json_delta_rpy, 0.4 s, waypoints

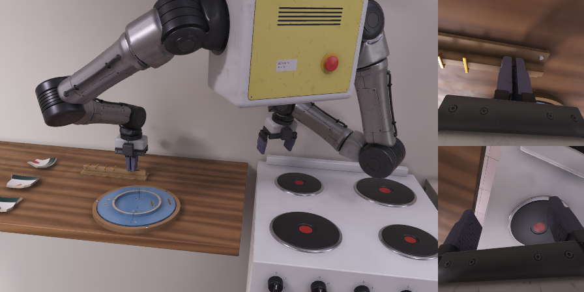R 293 -194 114, 21 3 -98, 1 -100 -3, 94. L 449 248 38, 0 0 -100, -50 -87 0, 4. Base. Camera -875 561 678, 84 -39 -38, -41 -91 5

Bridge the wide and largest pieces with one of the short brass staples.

{"right": {"position": {"x": -0.3, "y": -0.5, "z": 0.1}, "rotation": {"roll": -0.4, "pitch": 0.2, "yaw": 0.1}}, "left": {"position": {"x": -1.7, "y": -1.9, "z": 6.0}, "rotation": {"roll": 0.0, "pitch": 0.2, "yaw": 0.8}, "grip": 0.00}, "base": {"forward": -0.1, "left": -0.1, "turn_left": 0.0}}
